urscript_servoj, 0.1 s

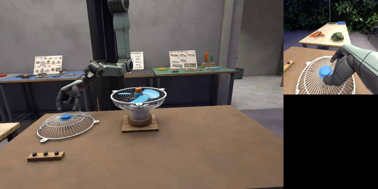R joints 66 -10 111 -28 -58 88, 221 -472 90, 41 -42 -81, -72 -70 0, 39, tips 20 16 148, 19 96 150, 8 53 90, -14 49 79. Torso joints 785. Base. Camera 1068 -725 390, -71 64 -29, 68 73 -4
servoj([1.1525, -0.1828, 1.9292, -0.4921, -1.0201, 1.5354])
rq_move(170)
set_thumb([0.020, 0.016, 0.148])
set_index([0.019, 0.096, 0.150])
set_middle([0.008, 0.053, 0.090])
set_ring([-0.014, 0.049, 0.079])
set_torso([0.785])
set_base([0.000, 0.000, 0.0000])

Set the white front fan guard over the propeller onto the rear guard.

servoj([1.1381, -0.1571, 1.8556, -0.5178, -0.9852, 1.5786])
rq_move(172)
set_thumb([0.020, 0.017, 0.148])
set_index([0.019, 0.095, 0.150])
